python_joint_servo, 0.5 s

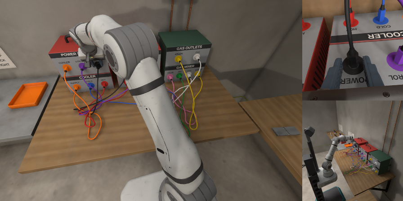R joints -24 32 75 -17 49 37, 720 247 209, 47 -2 -88, 7 100 1, 34. Torso joints 442. Base. Head -15 47. Camera 1 130 624, 66 -17 -73, -25 -97 0
arm.servo_j([-0.427, 0.562, 1.313, -0.292, 0.847, 0.643])
arm.gripper.move(0.034)
torso.move(0.442)
base.move(0.000, 0.000, 0.000)
head.move(-0.256, 0.815)

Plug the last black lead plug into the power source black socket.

arm.servo_j([-0.480, 0.381, 1.339, -0.278, 1.074, 0.718])
arm.gripper.move(0.074)
